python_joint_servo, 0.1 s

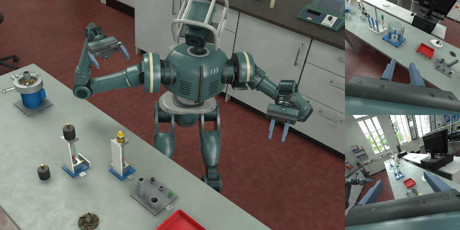R joints -12 69 97 129 -67 82 21, 252 -373 449, 92 37 -8, 36 -93 -11, 110. L joints 56 49 -21 121 -118 83 22, 521 220 270, 77 -36 -53, -42 -91 -1, 36. Torso joints 291. Base. Camera 1480 -312 1151, -78 11 -62, 11 99 5
right.servo_j([-0.214, 1.205, 1.694, 2.252, -1.167, 1.433, 0.367])
right.gripper.move(0.110)
left.servo_j([0.971, 0.860, -0.366, 2.105, -2.057, 1.453, 0.380])
left.gripper.move(0.036)
torso.move(0.291)
base.move(0.000, 0.000, 0.000)

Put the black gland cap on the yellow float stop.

right.servo_j([-0.219, 1.192, 1.683, 2.238, -1.176, 1.442, 0.338])
left.servo_j([0.972, 0.859, -0.368, 2.105, -2.058, 1.454, 0.380])
